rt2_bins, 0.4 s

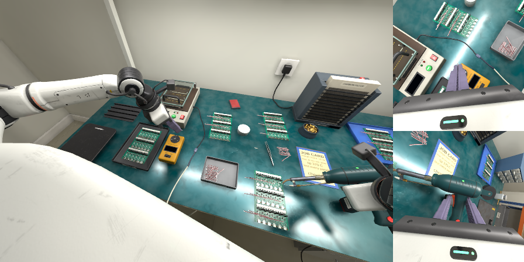R 460 -323 120, 51 -40 -76, 32 -73 61, 44. L 444 280 78, 32 -24 -92, -61 -80 0, 1. Base. Head 27 50. Camera 139 35 519, 57 29 -76, 45 -89 0

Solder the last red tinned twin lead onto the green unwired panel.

0 128 128 128 128 128 128 179 123 45 127 133 136 83 250 128 128 128 128 128
